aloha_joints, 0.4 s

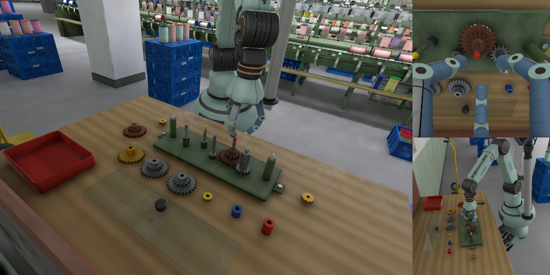R joints -37 11 108 -8 54 -19, 340 261 137, 1 0 -100, 49 87 0, 44, tips 0 -30 147, 26 16 146, -26 15 146. Torso joints 227. Base. Camera 841 449 446, -72 -42 -55, -54 84 8
[-0.654, 0.188, 1.881, -0.133, 0.935, -0.328, 0.31, 0.000, -0.030, 0.147, 0.026, 0.016, 0.146, -0.026, 0.015, 0.146, 0.227, 0.000, 0.000, 0.000]

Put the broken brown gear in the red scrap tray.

[-0.644, 0.213, 1.947, -0.142, 0.850, -0.324, 0.32, 0.000, -0.030, 0.147, 0.027, 0.015, 0.146, -0.027, 0.015, 0.146, 0.227, 0.000, 0.000, 0.000]
